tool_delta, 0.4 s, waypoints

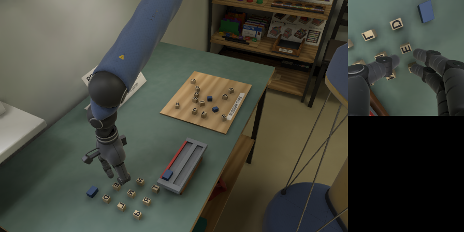R -213 735 553, -3 100 1, -61 -3 79, 21, tips 0 -22 177, 15 21 178, -15 21 178. Camera 797, -3 66 75, 100 4 0

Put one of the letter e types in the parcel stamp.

R501500507500501500501t500500500i500500500m500501500
